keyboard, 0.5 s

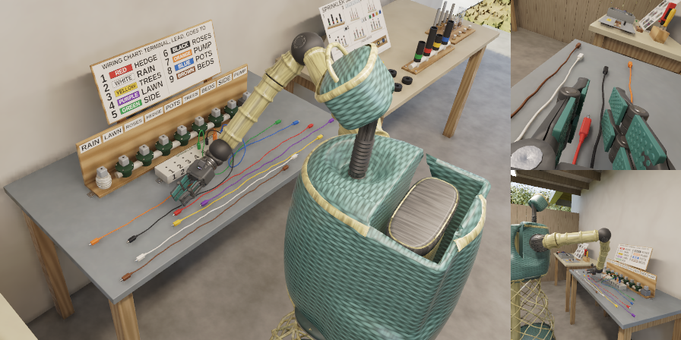R -204 1284 1334, -58 34 -74, -79 1 62, 28. Base. Camera 1355, 3 65 76, 100 -5 0

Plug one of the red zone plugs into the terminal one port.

> a1 f18 s4 k1 e4 j1
